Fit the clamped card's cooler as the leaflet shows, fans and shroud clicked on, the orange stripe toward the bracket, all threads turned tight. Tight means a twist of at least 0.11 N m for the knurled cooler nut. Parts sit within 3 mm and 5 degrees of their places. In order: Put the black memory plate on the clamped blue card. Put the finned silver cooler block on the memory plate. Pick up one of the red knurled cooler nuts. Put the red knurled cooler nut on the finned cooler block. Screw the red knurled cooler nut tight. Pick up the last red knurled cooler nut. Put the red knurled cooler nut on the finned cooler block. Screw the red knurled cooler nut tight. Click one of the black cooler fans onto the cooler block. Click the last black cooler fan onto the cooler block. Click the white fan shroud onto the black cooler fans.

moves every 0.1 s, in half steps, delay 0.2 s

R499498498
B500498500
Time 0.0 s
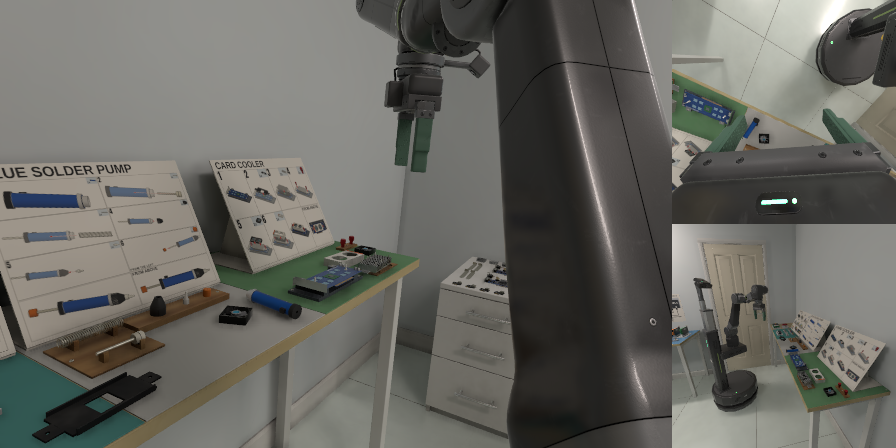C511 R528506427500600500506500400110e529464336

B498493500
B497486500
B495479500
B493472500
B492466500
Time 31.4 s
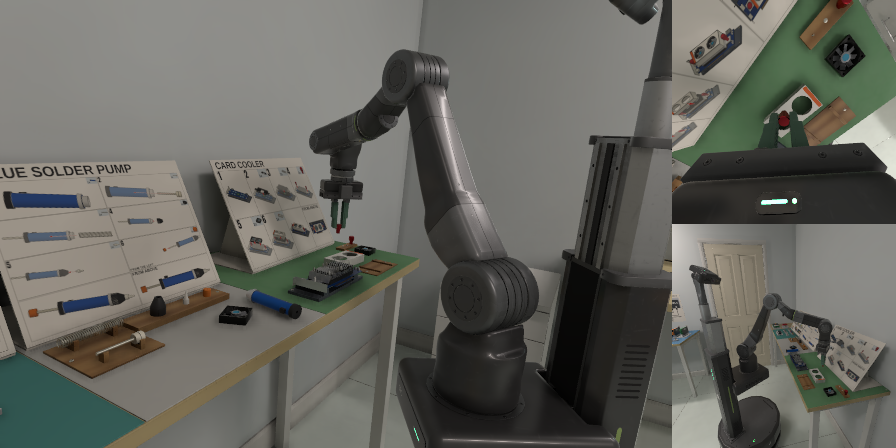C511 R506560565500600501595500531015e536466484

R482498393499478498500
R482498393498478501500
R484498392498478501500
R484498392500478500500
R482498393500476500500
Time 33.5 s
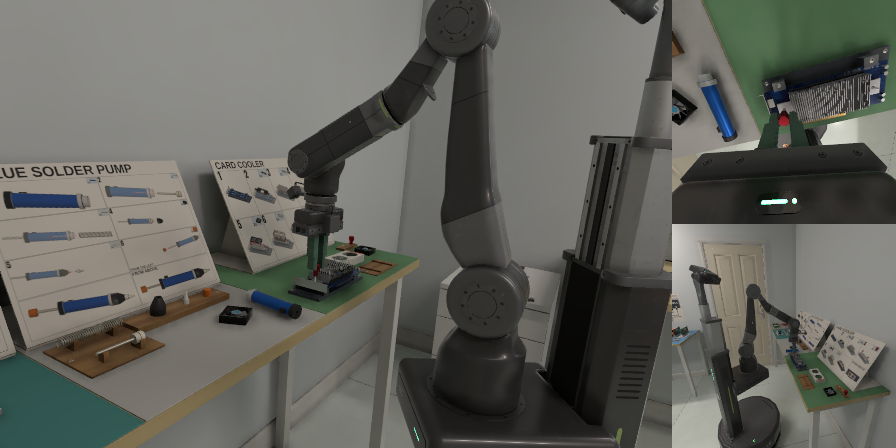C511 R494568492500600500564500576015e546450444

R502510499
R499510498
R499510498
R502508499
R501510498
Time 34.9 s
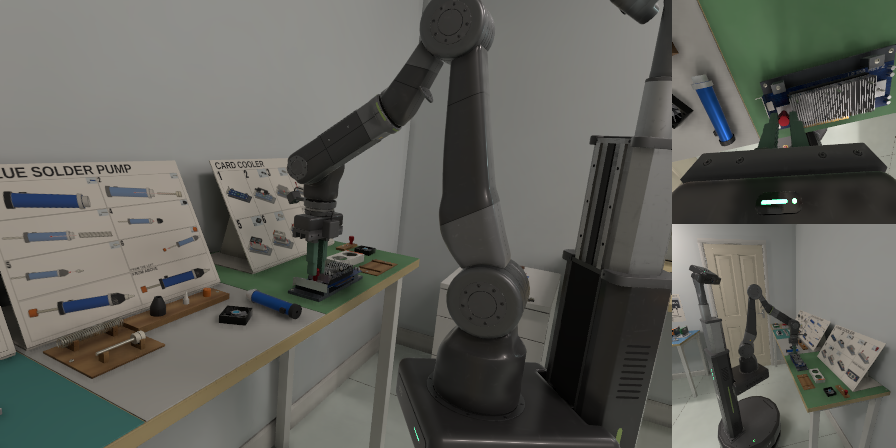C511 R494571492500600500564500577015e544450445

R501500498500584500500
R501500498500598500500
R501500498500602500500
R501500498500602500500
R501500498500602500500
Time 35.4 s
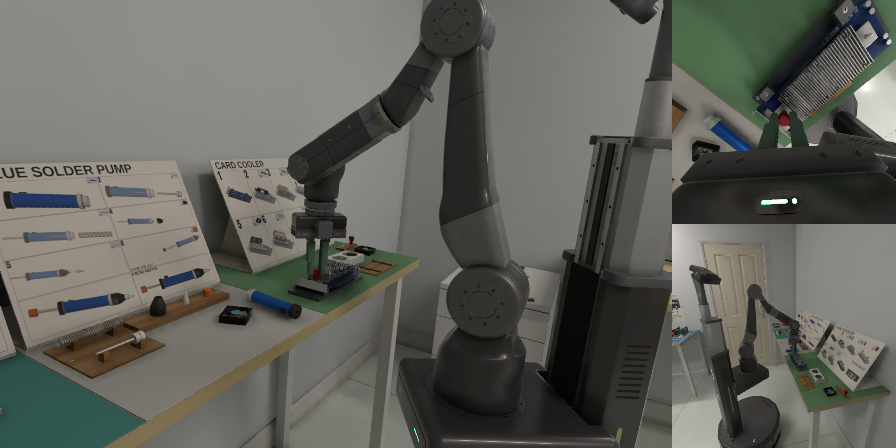C511 R494571492500600501597500524015e545450445

R501500498500602500500
R501500498500602500500
R501500498500602500500
R501500498500602500500
R501500498500602500500
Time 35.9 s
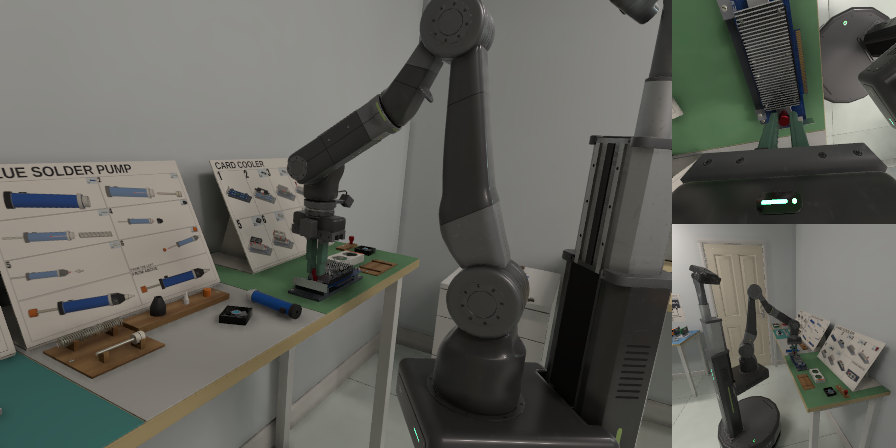C511 R494571492500600500574500432015e544450445

R501500498500602500500
R501500498500602500500
R501500498500602500500
R501500498500602500500
R501500498500602500500
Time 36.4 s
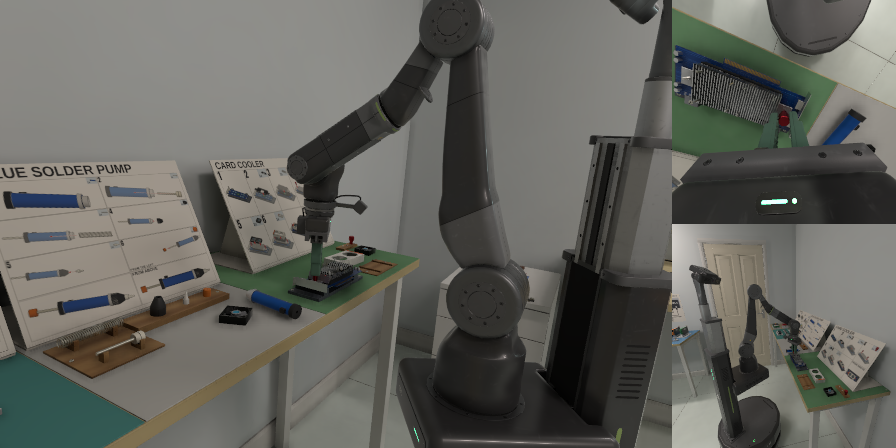C511 R494571492500600500485500401015e544450445

R501500498500602500500
R501500498500602500500
R501500498500604500500
R501500498500604500500
R501500498500602500500
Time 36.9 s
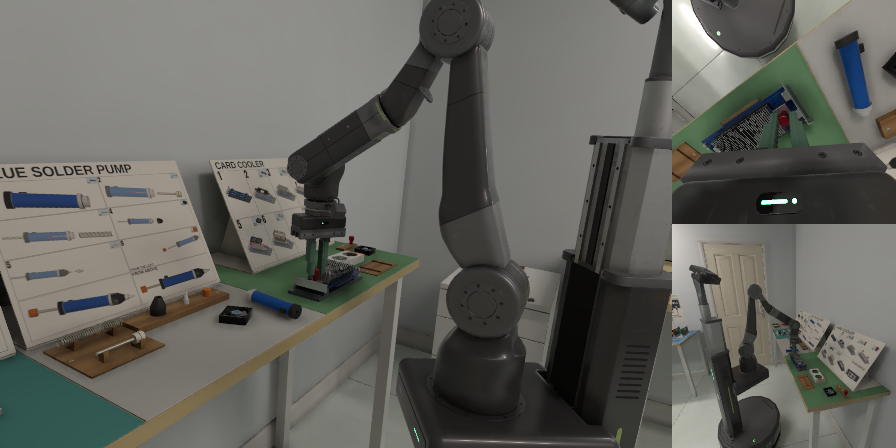C511 R494571492500600500410500457015e544450445

R501500498500602500500
R501500498500602500500
R501500498500602500500
R501500498500602500500
R501500498500602500500
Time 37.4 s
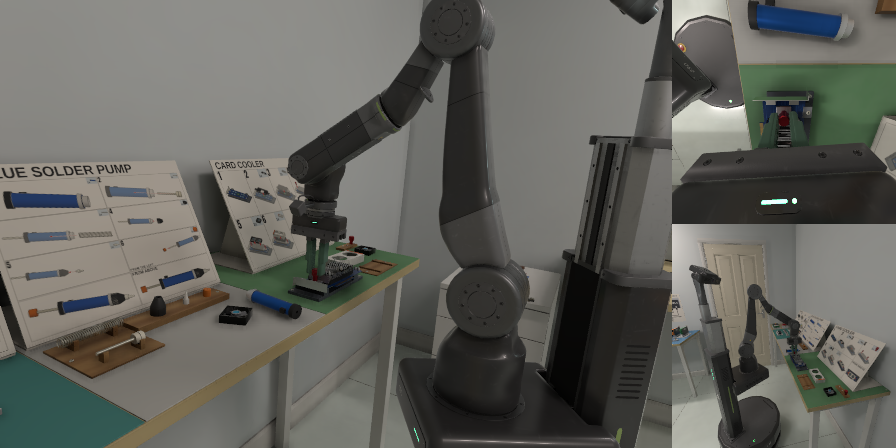C511 R494571492500600500410500543015e544450445

R501500498499602498500
R501500498499602498500
R501500498500602500500
R501500498500592500510
R501500498500554500500
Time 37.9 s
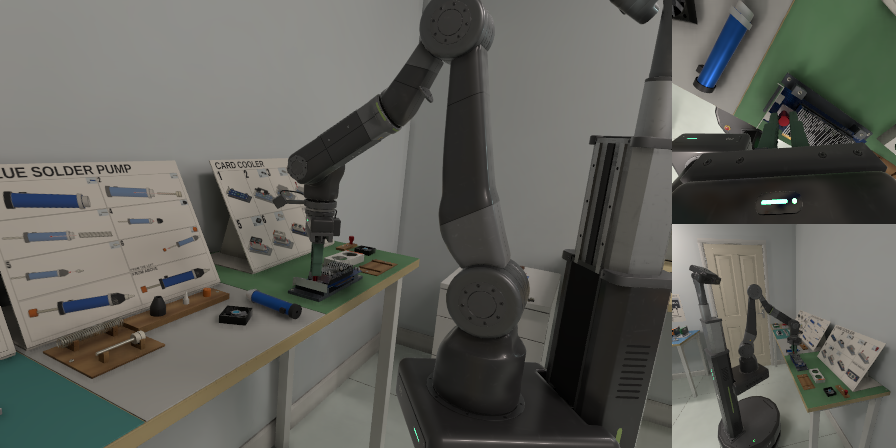C511 R494571492500600500495500600015e544450445

hold
R501500498500502500500
hold
R500500500
hold
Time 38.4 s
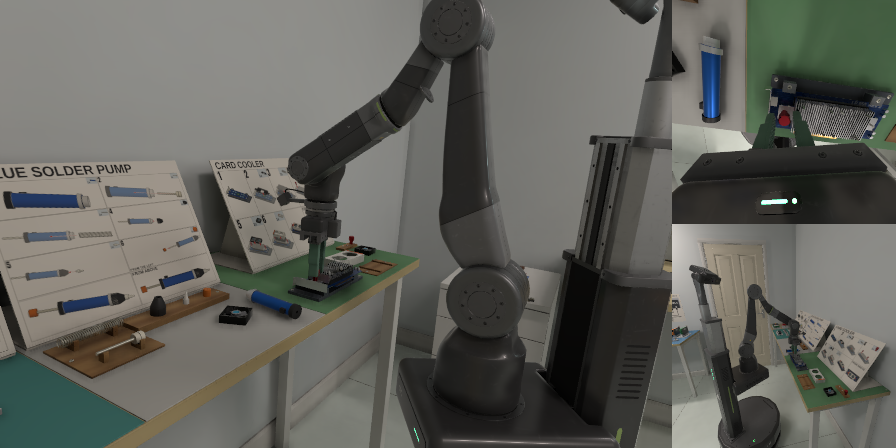C511 R494571492500600500528500596025e544450445

hold
R500498500500492500500
R499498498500454500500
R501500498500412500500
R501500498500394500500
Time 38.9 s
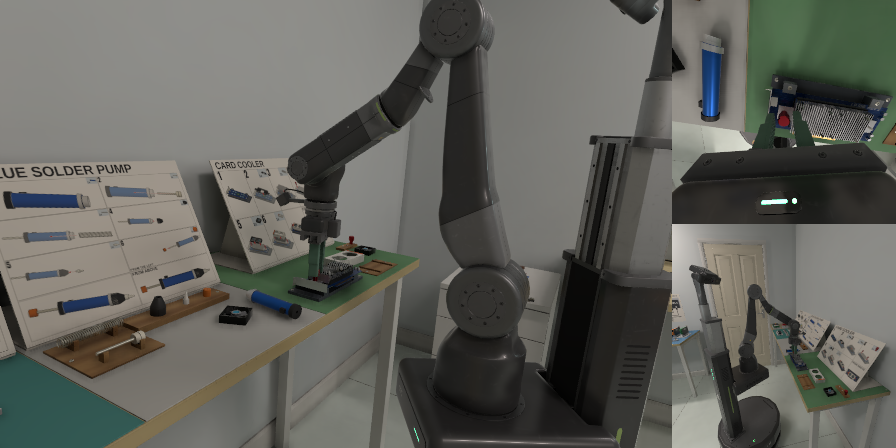C511 R494571492500600500521500598025e544450445

R502498499500392500500
R500498500500392500500
R500500500500390500500
R501500498500390500500
R501500498500392500500
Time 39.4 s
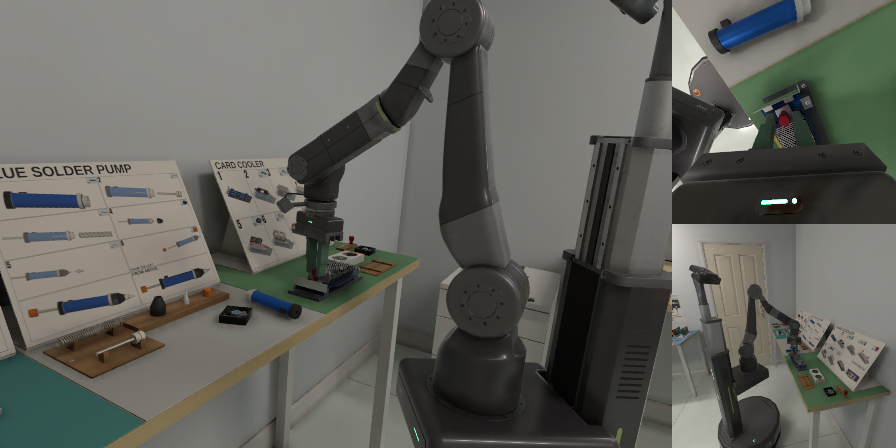C511 R494571492500600500429500570025e544450445

R502498499500392500500
R500498500500390500500
R500500500500390500500
R501500498500392500500
R501500498500392500500
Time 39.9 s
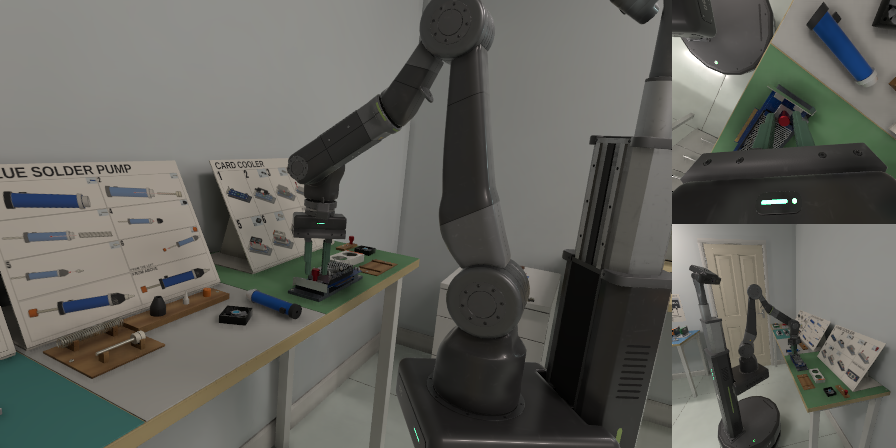C511 R494571492500600500404500473025e544450445

R500498500500392500500
R500498500500390500500
R501500498500390500500
R501500498500392500500
R500500500500392500500
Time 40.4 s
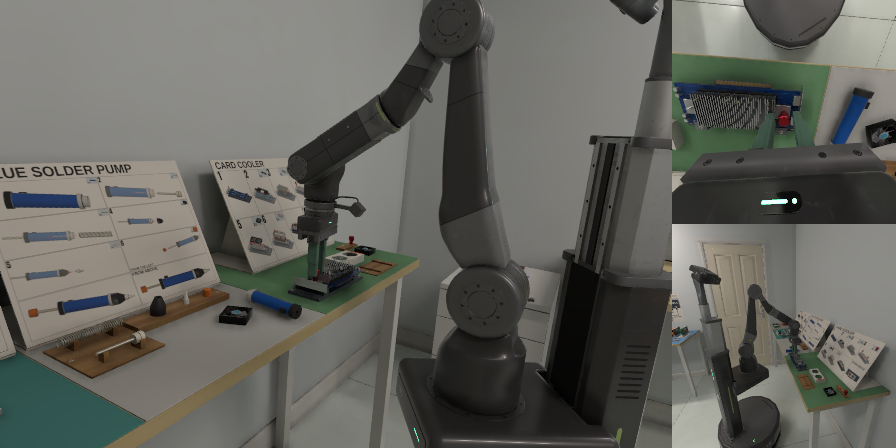C511 R494571492500600500464500407025e544450445

R500498500500390500500
R502498499502390499500
R501498498502392499500
R499500498500392500500
R500500500500390500500
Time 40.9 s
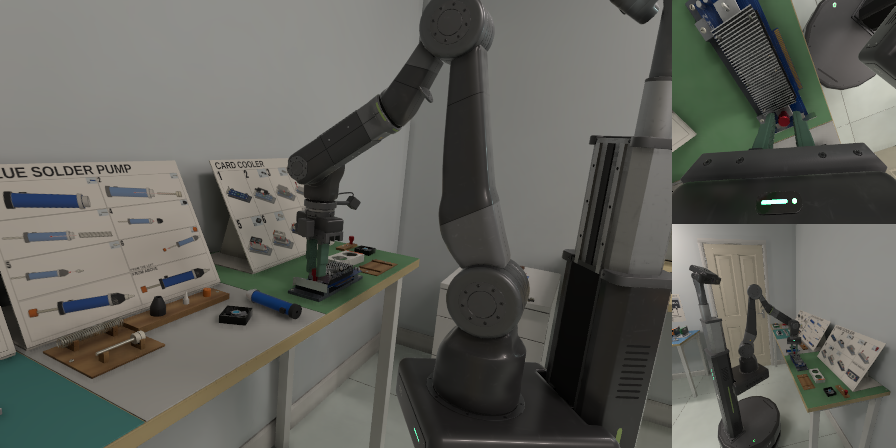C511 R494571492500600500571500429025e544450445

R502500499500392500500
R501498498500392500500
R501498498500390500500
R500500500500390500500
R500500500500400500500
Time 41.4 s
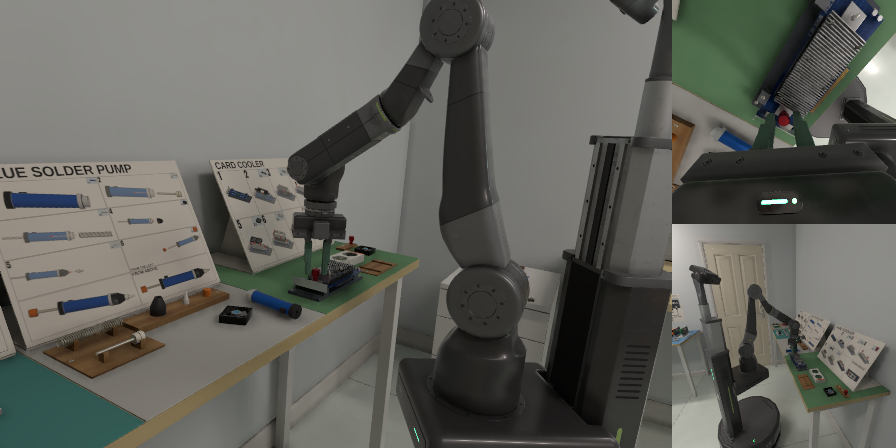C511 R494571492500600500597500525025e544450445

R500500500500438500500
R501498498500478500500
hold
R502500499500500500475
R500500500
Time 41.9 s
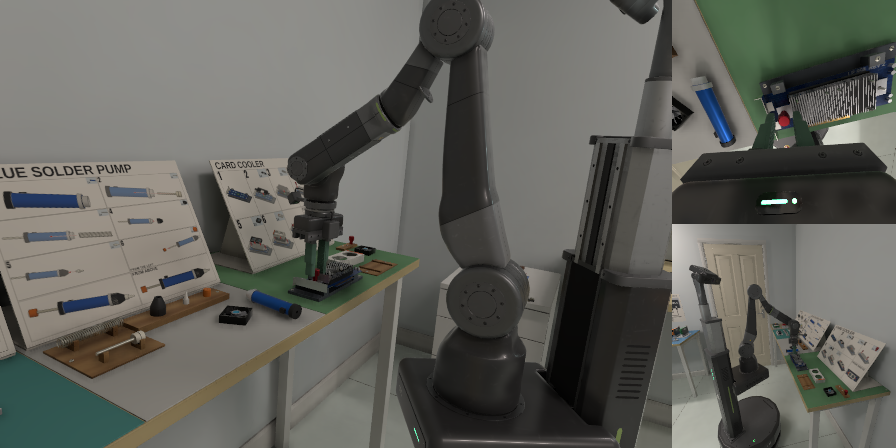C511 R494571492500600500566500575025e544450445

hold
hold
hold
hold
R501500498500508500500
R501500498500546500500
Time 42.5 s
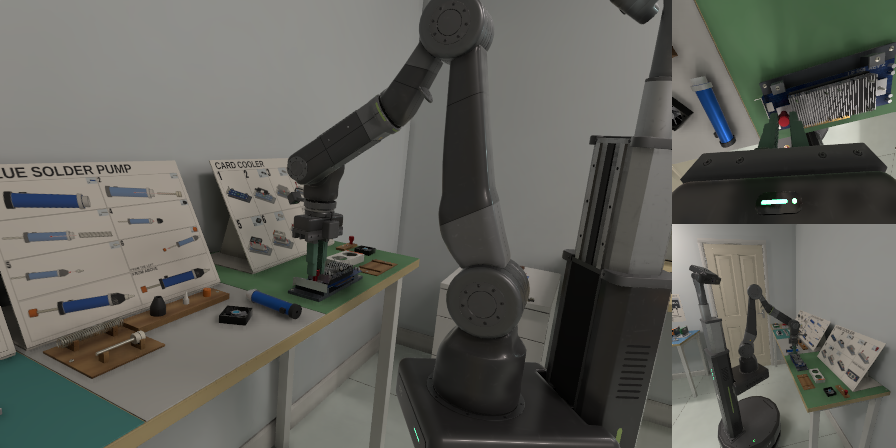C511 R494571492500600500566500575015e544451445

R501500498501588502500
R501500498501606502500
R501500498500610500500
R501500498500610500500
R501500498500608500500
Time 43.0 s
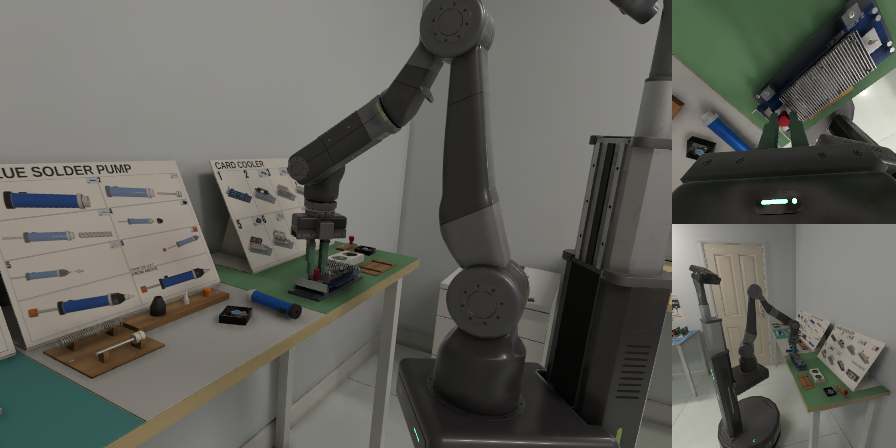C511 R494571492500600501592500539015e544450445

R501500498500608500500
R501500498500610500500
R501500498500610500500
R501500498500608500500
R501500498500608500500
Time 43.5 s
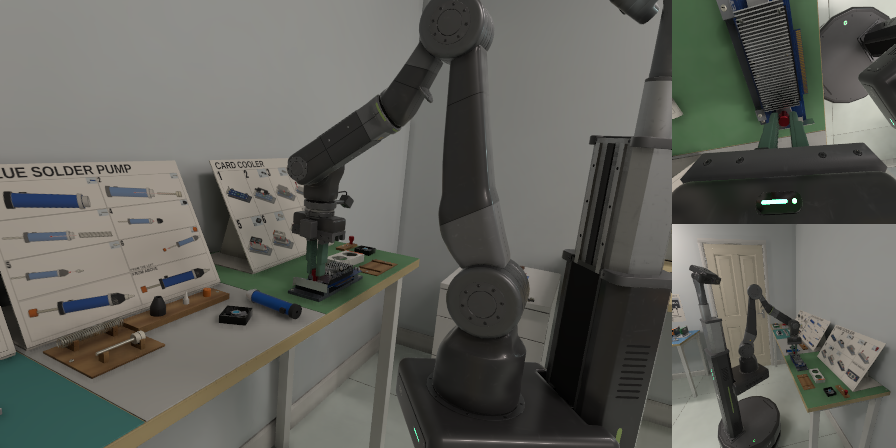C511 R494571492500600500573500432015e544451445

R501500498500610500500
R501500498500610500500
R501500498500608500500
R501500498500608500500
R501500498500610500500
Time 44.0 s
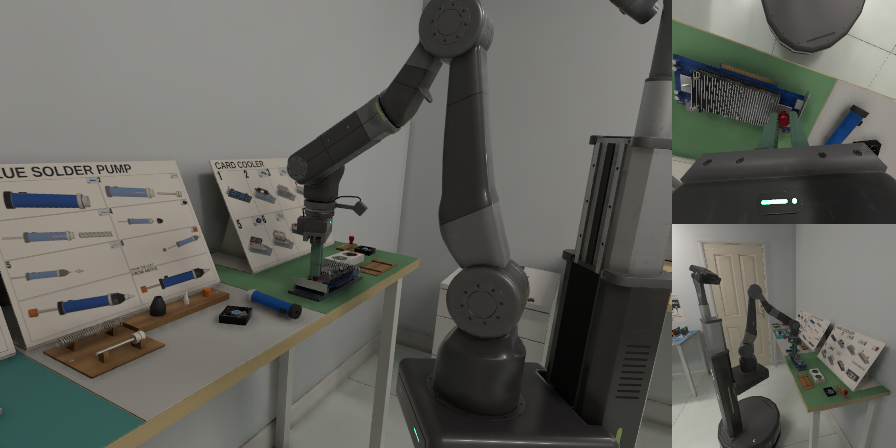C511 R494571492500600500478500403015e544451445

R501500498500610500500
R501500498500608500500
R501500498500608500500
R501500498500610500500
R501500498500610500500
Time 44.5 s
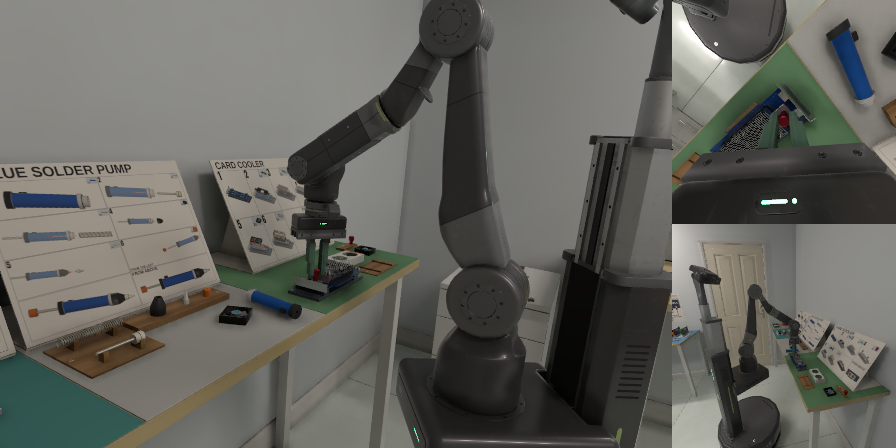C511 R494571492500600500405500470015e544451445

R501500498500608500500
R501500498500608500500
R501500498500610500500
R501500498500610500500
R501500498500608500500
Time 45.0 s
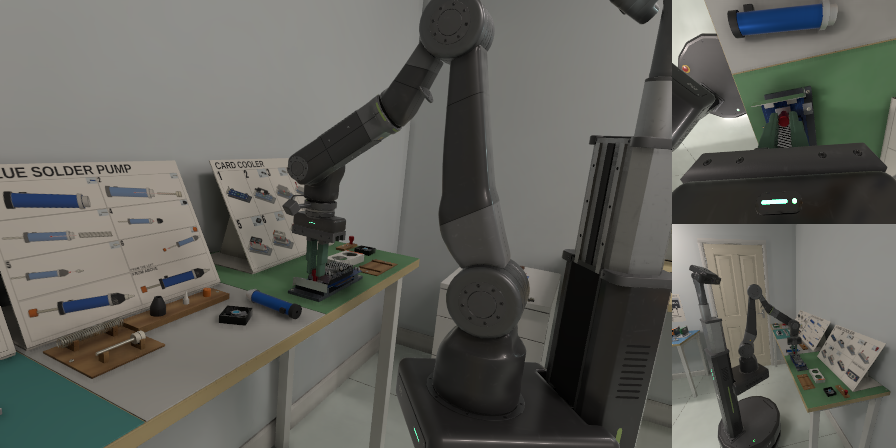C511 R494571492500600500426500567015e544450445

R501500498500608500500
R501500498500602500510
R501500498500564500500
hold
hold
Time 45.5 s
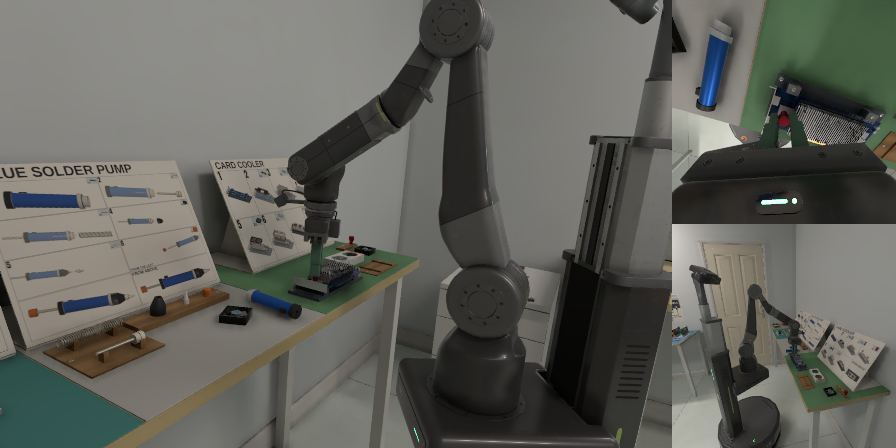C511 R494571492500600500519500598015e544450445

R500498500
R500498500500500500500
hold
hold
R502500499500454500500
R502500499500406500500
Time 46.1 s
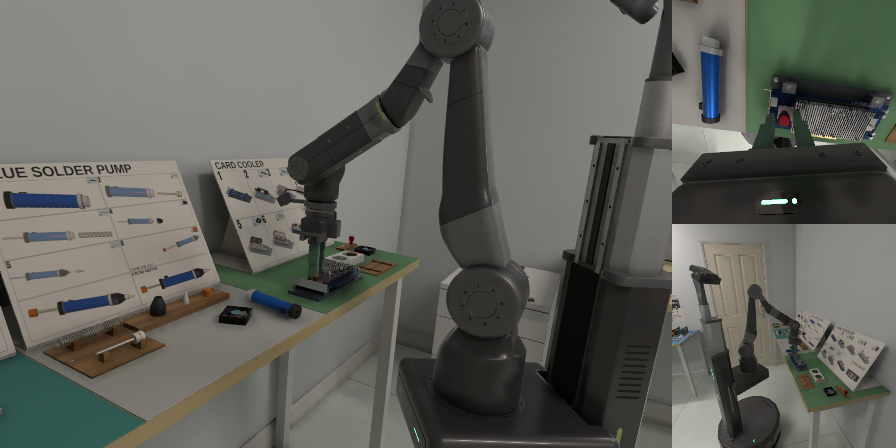C511 R494571492500600500528500596025e544451445

R499498498500392500500
R499498498500392500500
R501500498500390500500
R502500499500390500500
R500498500500392500500
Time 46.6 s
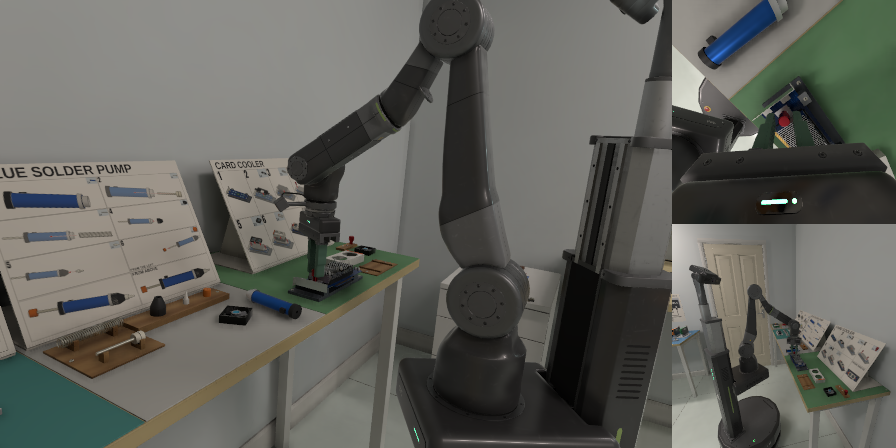C511 R494571492500600500445500584025e544451445

R500498500500392500500
R501500498500390500500
R501500498500390500500
R500500500500392500500
R500498500500392500500
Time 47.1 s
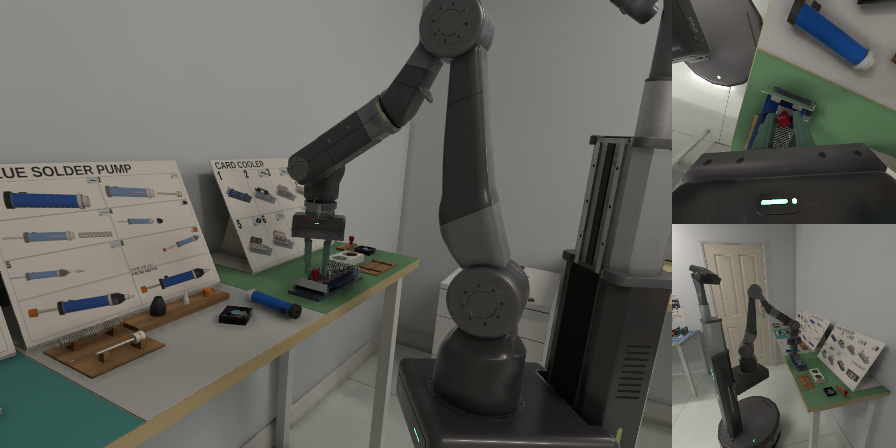C511 R494571492500600500400500494025e544450445

R501498498500392500500
R501500498500390500500
R500500500500390500500
R500500500500392500500
R502498499500392500500
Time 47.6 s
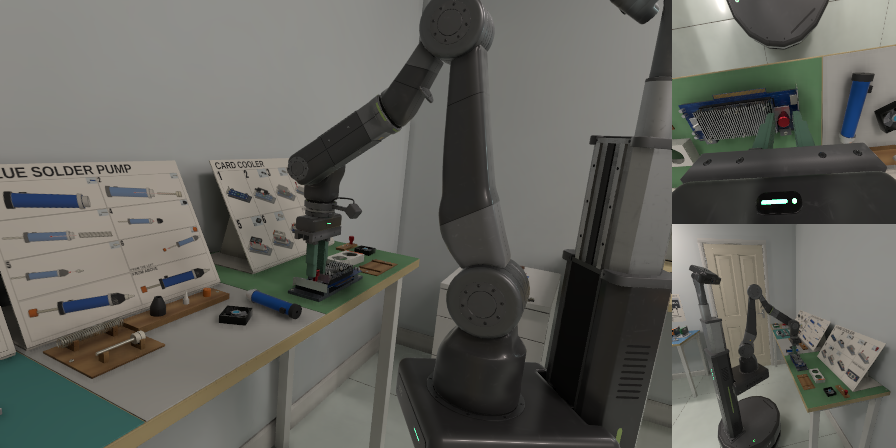C511 R494571492500600500455500411025e544450445

R501498498502390499500
R499498498502390499500
R499500498500392500500
R502500499500392500500
R502500499500390500500
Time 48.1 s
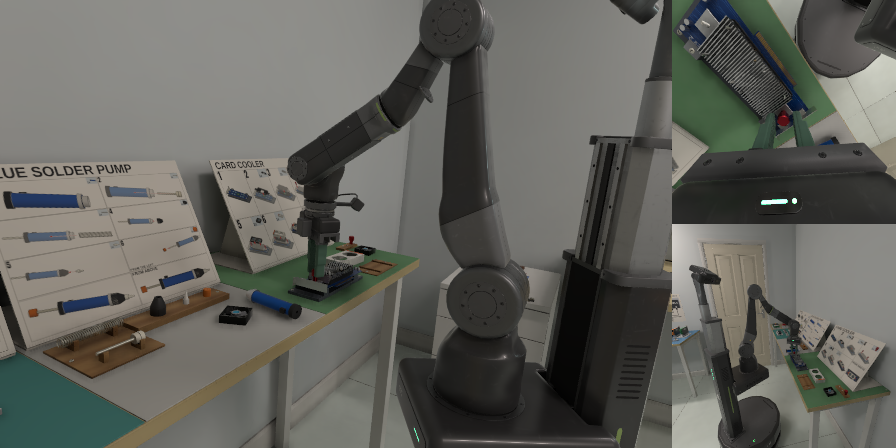C511 R494571492500600500554500416025e544450445

R502498499500390500500
R500498500500392500500
R499500498500392500500
R499500498500392500500
R502500499500392500500
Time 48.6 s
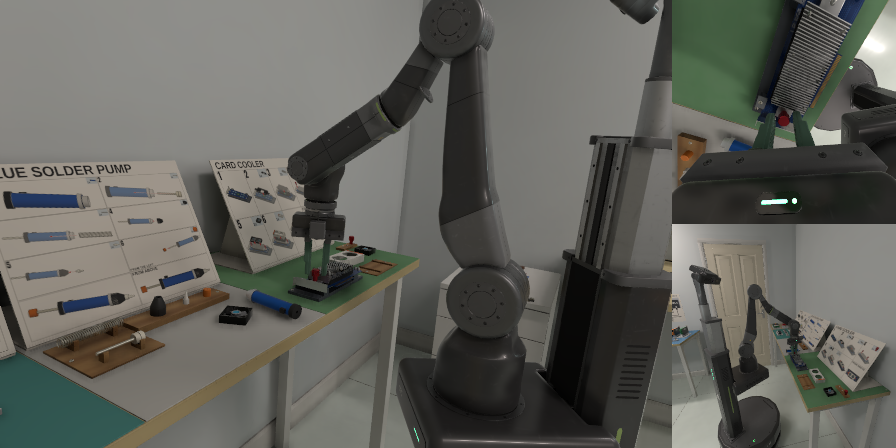C511 R494571492500600500600500494025e544450445

R502498499500398500500
R501498498500436500500
hold
R500500500
R500500500500500500475
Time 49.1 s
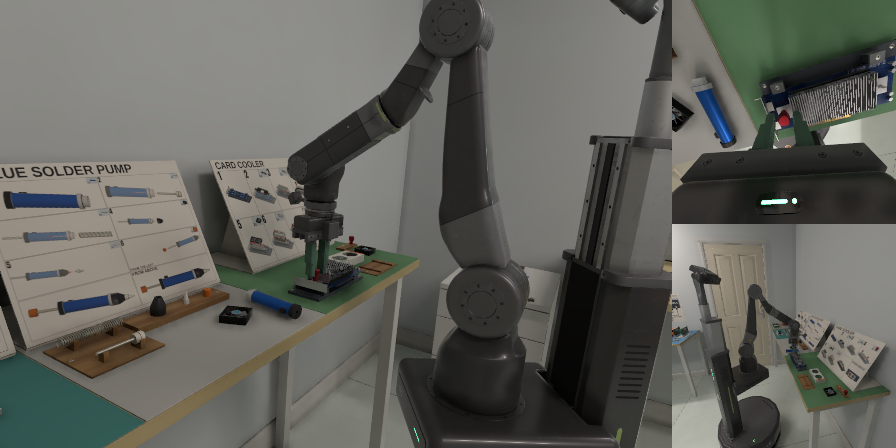C511 R494571492500600500567500574025e544450445

hold
hold
hold
hold
hold
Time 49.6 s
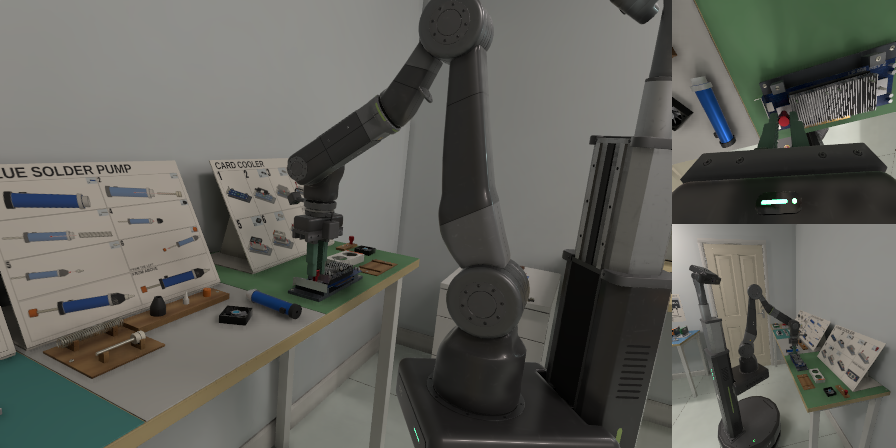C511 R494571492500600500566500575015e544451445

R501498498501508502500
R501498498501546502500
R501498498500588500500
R501500498500606500500
R502500499500608500500
R502500499500608500500
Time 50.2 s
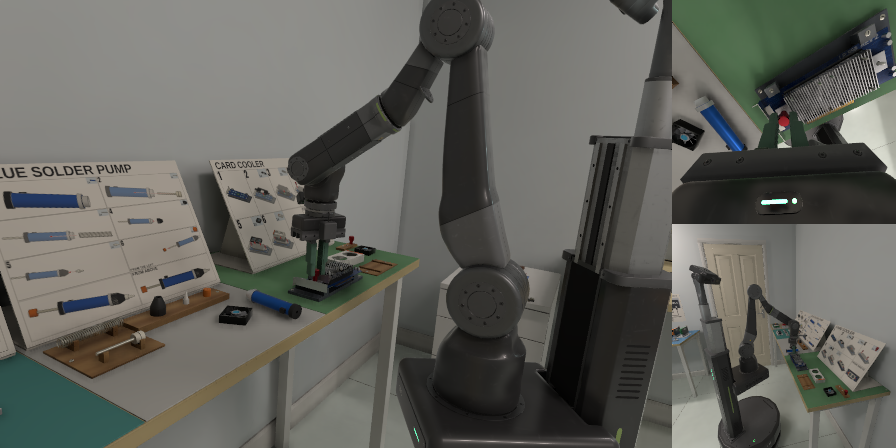C511 R494571492500600500588500548015e544450445

R502500499500610500500
R501500498500610500500
R501500498500608500500
R501500498500608500500
R502500499500610500500
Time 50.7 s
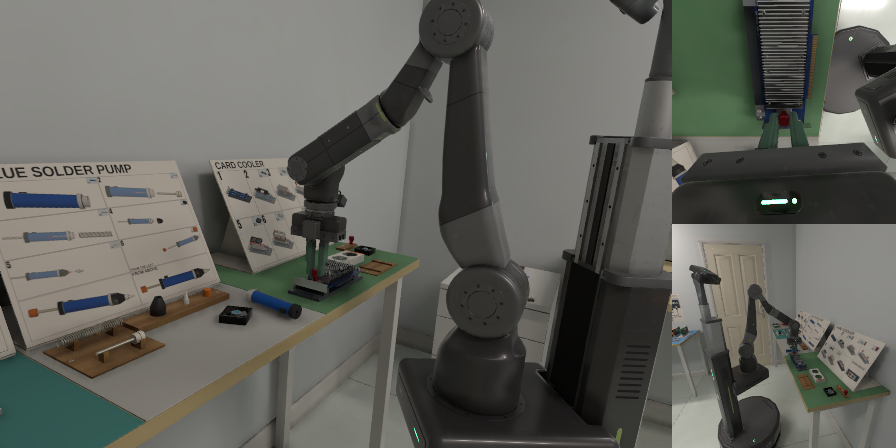C511 R494571492500600500591500458015e544451445

R502500499500610500500
R501500498500608500500
R501500498500608500500
R501500498500610500500
R501500498500610500500
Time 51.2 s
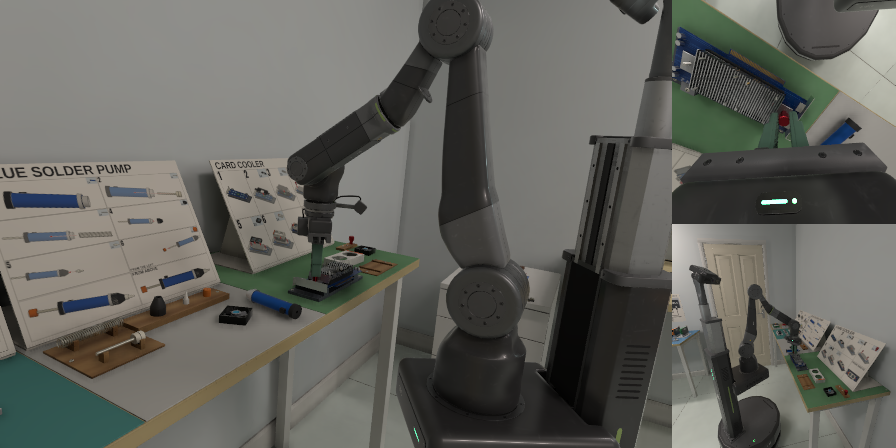C511 R494571492500600500499500400015e544451445

R501500498500608500500
R501500498500608500500
R501500498500610500500
R501500498500610500500
R501500498500608500500
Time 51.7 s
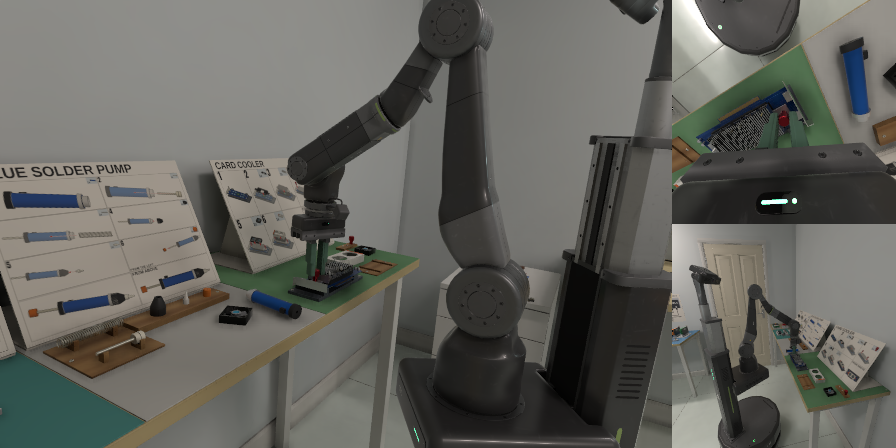C511 R494571492500600500413500451015e544451445

R501500498500608500500
R501500498499610498500
R501500498499610498500
R501500498500608500500
R501500498500608500500
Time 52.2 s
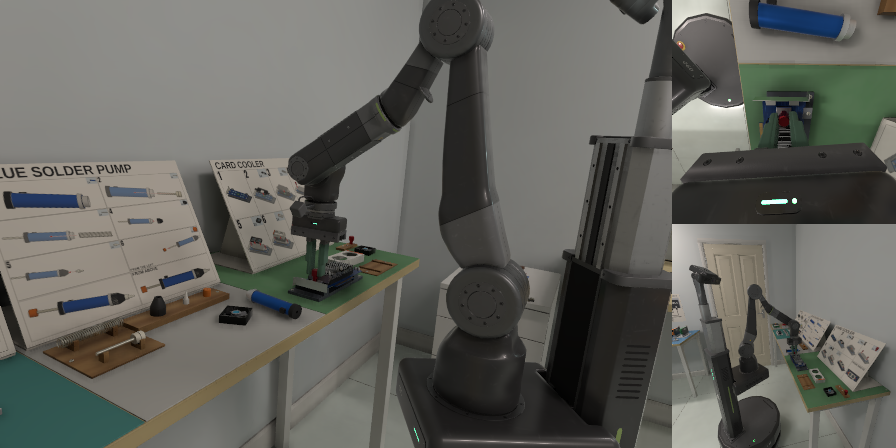C511 R494571492500600500414500551015e544451445

R501500498500610500500
R501500498500610500500
R501500498500602500510
R501500498500562500500
R501500498500520500500
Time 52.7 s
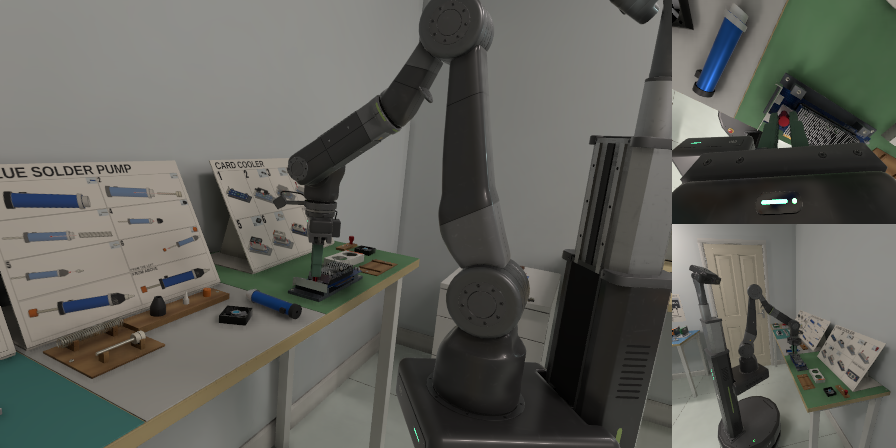C511 R494571492500600500501500600015e544451445

hold
R500498500500500500500
hold
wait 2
R499500498500454500500
R499500498500408500500
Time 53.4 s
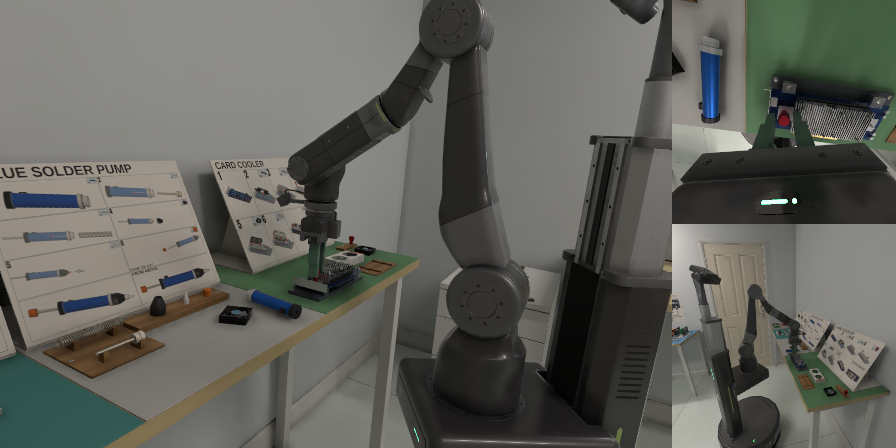C511 R494571492500600500528500596025e544451445

R502498499500392500500
R502498499500390500500
R500498500500390500500
R499500498500392500500
R501500498500392500500
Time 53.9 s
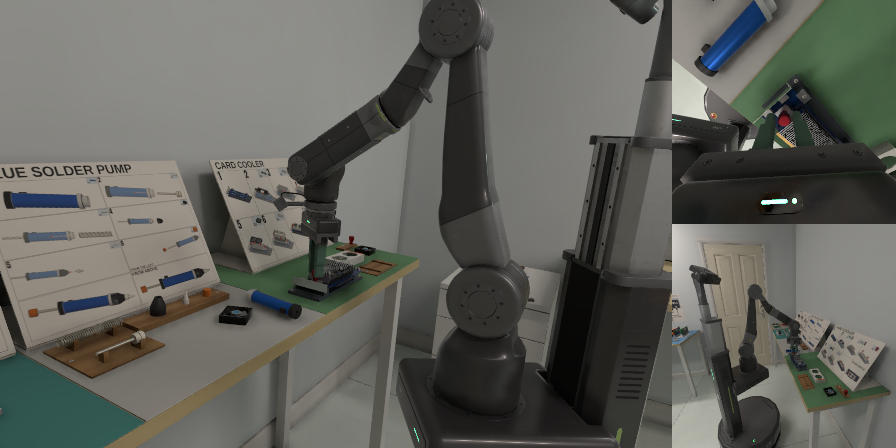C511 R494571492500600500454500589025e544451445

R502500499500390500500
R502498499500390500500
R499498498500392500500
R499500498500392500500
R502500499500390500500
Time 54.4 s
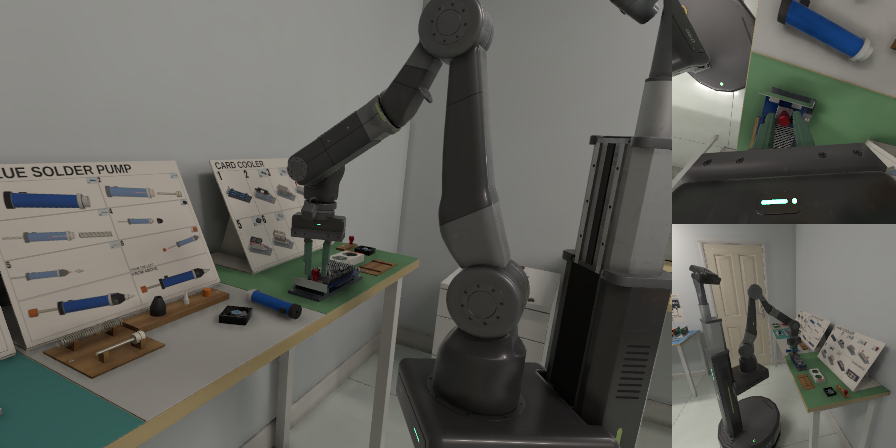C511 R494571492500600500400500505025e544451445

R502500499500390500500
R502498499500392500500
R499498498500392500500
R499500498500392500500
R502500499500390500500
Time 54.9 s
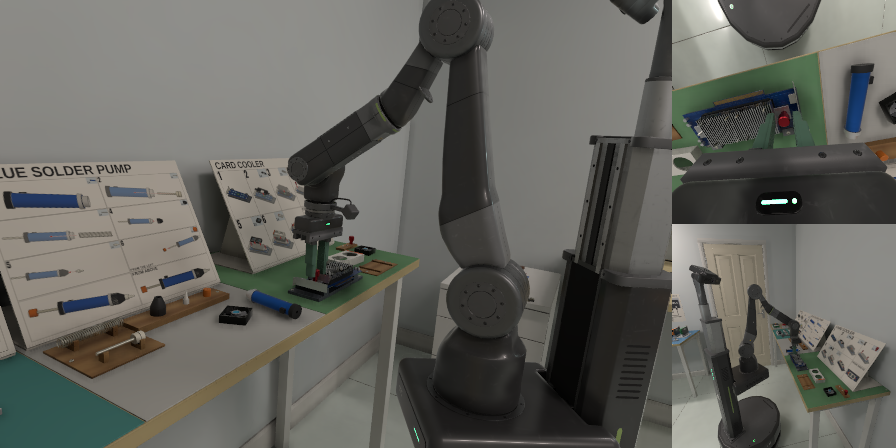C511 R494571492500600500446500416025e544451445

R502500499500390500500
R499498498500392500500
R499498498500392500500
R502500499500390500500
R502500499500390500500
